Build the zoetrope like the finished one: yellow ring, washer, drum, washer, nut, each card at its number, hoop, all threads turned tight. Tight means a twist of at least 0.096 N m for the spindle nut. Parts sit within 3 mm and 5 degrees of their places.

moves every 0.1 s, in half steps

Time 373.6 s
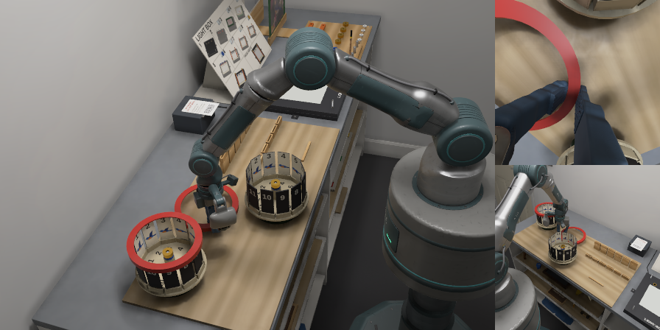C541 R455784512501600497534497406018e520651511

hold
hold
hold
R503480499
R503462499
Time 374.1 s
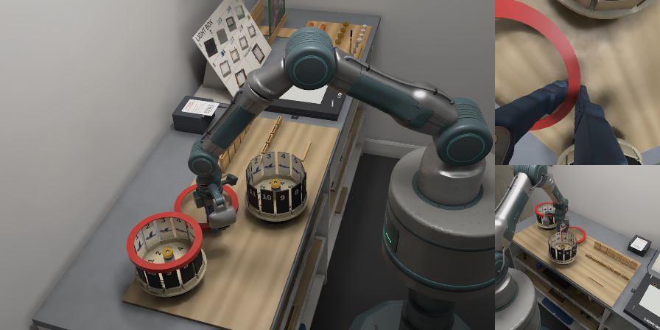C541 R455783513501600497534496406018e521651511

R502432501
R502412501
R500396500
R503396499
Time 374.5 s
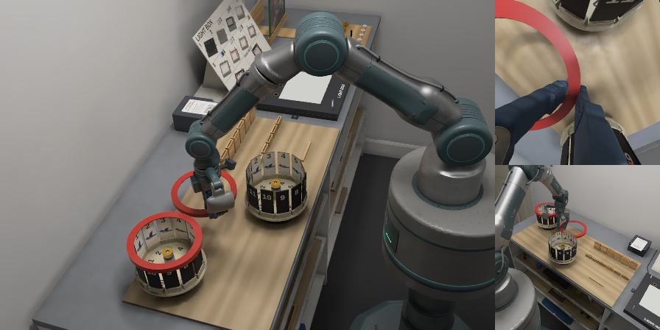C541 R455767513501600497534497406018e527641511

R509396499
R521402501
R546416502
R572434501
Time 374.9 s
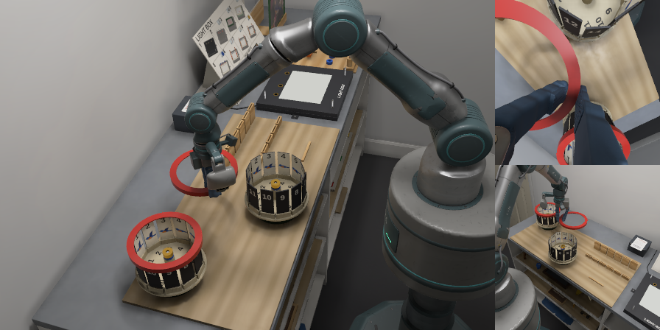C541 R459748513501600497535497406018e537630510

R592458500
R600476501
R604494502498500499500
R604502502
